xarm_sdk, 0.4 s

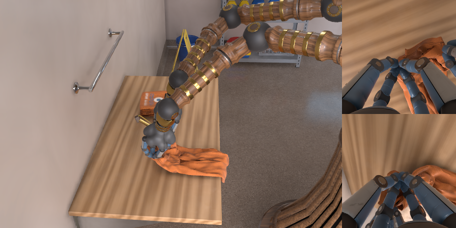R 793 -102 95, 31 11 -95, -78 61 -18, 3, tips 0 -9 182, 11 -1 183, -1 13 181, -7 2 182. L 811 30 97, 27 -20 -94, 31 -91 28, 0, tips 0 12 179, 12 -2 180, -1 -7 180, -13 -1 179. Base. Camera 642 1137 1080, 6 -82 -57, -100 -6 -3
right.set_servo_cartesian([792.6, -102.0, 95.2, -169.3, 15.8, -125.0])
right.set_gripper_position(13)
right.move_thumb(0.0, -9.2, 181.5)
right.move_index(10.6, -0.6, 182.9)
right.move_middle(-0.8, 13.3, 180.6)
right.move_ring(-6.9, 1.7, 182.4)
left.set_servo_cartesian([810.8, 30.0, 97.5, 163.6, -10.6, 22.0])
left.set_gripper_position(0)
left.move_thumb(0.0, 12.3, 179.3)
left.move_index(11.8, -1.5, 179.6)
left.move_middle(-0.6, -7.1, 179.8)
left.move_ring(-12.8, -1.3, 178.7)
base.move(0.0, 0.0, 0.0)

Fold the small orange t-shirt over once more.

right.set_servo_cartesian([777.5, -100.8, 111.7, -162.8, 21.4, -128.2])
right.set_gripper_position(0)
right.move_thumb(0.0, 20.8, 160.9)
right.move_index(-32.3, 0.2, 151.0)
right.move_middle(0.1, -25.7, 151.6)
right.move_ring(35.0, 0.4, 151.9)
left.set_servo_cartesian([797.7, 33.1, 113.0, 157.2, -15.9, 28.1])
left.move_thumb(0.0, -12.8, 162.3)
left.move_index(-24.3, 0.5, 152.5)
left.move_middle(0.4, 28.4, 151.2)
left.move_ring(21.7, 0.1, 153.5)
base.move(-0.2, 0.0, 0.0)
